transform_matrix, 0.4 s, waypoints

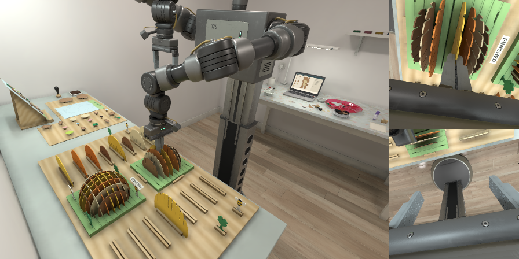R 368 -118 406, 0 0 -100, 0 -100 0, 110. L 504 2 120, 0 0 -100, 100 0 0, 1. Base. Camera 913 555 613, -65 -58 -50, -69 72 5
right matrix: 1.000 0.000 0.000 0.368 0.000 -1.000 0.000 -0.118 0.000 0.000 -1.000 0.406; gripper: 0.110
left matrix: 0.004 1.000 -0.002 0.504 1.000 -0.004 -0.001 0.002 -0.001 -0.002 -1.000 0.120; gripper: 0.001
base: 0.000 0.000 0.000

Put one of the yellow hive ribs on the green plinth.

right matrix: 1.000 0.000 -0.001 0.368 0.000 -1.000 0.000 -0.118 -0.001 0.000 -1.000 0.405
left matrix: 0.003 1.000 -0.001 0.504 1.000 -0.003 -0.001 0.002 -0.001 -0.001 -1.000 0.114; gripper: 0.000
base: 0.000 0.000 0.001
